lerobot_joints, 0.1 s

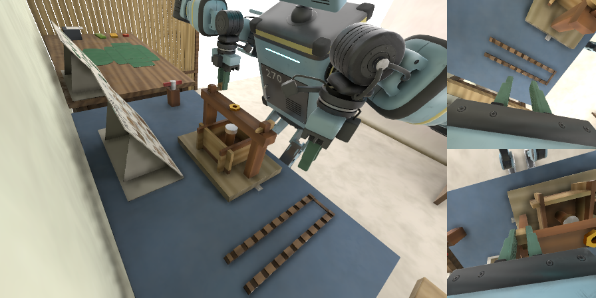R joints 132 29 -89 122 -75 90 93, 373 -77 242, 0 0 -100, 0 100 0, 19. L joints 130 62 -83 96 98 -108 -40, 496 388 294, -1 0 -100, -97 -24 1, 34. Torso joints 395. Base. Camera 849 513 567, -51 -57 -65, -80 59 11
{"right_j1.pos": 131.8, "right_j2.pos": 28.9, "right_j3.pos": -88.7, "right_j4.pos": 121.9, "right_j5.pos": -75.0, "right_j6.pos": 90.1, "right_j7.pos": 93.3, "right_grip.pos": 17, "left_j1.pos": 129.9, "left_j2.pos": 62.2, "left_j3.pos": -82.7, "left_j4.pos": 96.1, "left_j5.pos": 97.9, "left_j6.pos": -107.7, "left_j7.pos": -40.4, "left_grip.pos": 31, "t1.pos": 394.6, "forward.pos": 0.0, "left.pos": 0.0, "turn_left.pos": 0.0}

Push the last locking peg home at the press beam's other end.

{"right_j1.pos": 131.4, "right_j2.pos": 29.0, "right_j3.pos": -88.9, "right_j4.pos": 120.9, "right_j5.pos": -75.3, "right_j6.pos": 90.2, "right_j7.pos": 92.1, "right_grip.pos": 0, "left_j1.pos": 129.9, "left_j2.pos": 62.1, "left_j3.pos": -82.7, "left_j4.pos": 96.0, "left_j5.pos": 97.9, "left_j6.pos": -107.8, "left_j7.pos": -40.4, "left_grip.pos": 31, "t1.pos": 394.5, "forward.pos": 0.0, "left.pos": 0.0, "turn_left.pos": 0.0}
